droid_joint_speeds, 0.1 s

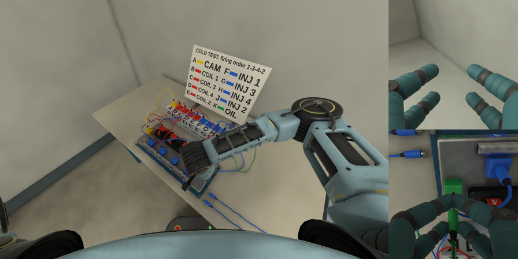R joints 83 20 -104 126 66 -94 59, 317 -49 956, 21 -18 -96, 65 76 0, 0, tips 19 -5 129, 19 5 129, -19 12 131, -19 -12 131. L joints 20 55 20 115 2 -2 84, 498 411 1521, 65 -14 75, 61 -49 -62, 30, tips 19 23 131, 19 -24 131, -19 -24 131, -19 23 131. Torso joints 777. Base. Head -2 52. Camera 128 -1 1470, 61 -2 -79, -4 -100 0

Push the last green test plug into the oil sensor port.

[-0.14, -0.01, -0.15, -0.09, -0.23, 0.09, 0.15, 1.00, 0.000, 0.000, 0.000, 0.000, 0.000, 0.000, 0.000, 0.000, 0.000, 0.000, 0.000, 0.000, 0.00, 0.00, 0.01, 0.00, 0.00, 0.00, 0.00, 0.73, 0.000, 0.000, 0.000, 0.000, 0.000, 0.000, 0.000, 0.000, 0.000, 0.000, 0.000, 0.000, 0.000, 0.000, 0.000, 0.00, 0.00, 0.00]
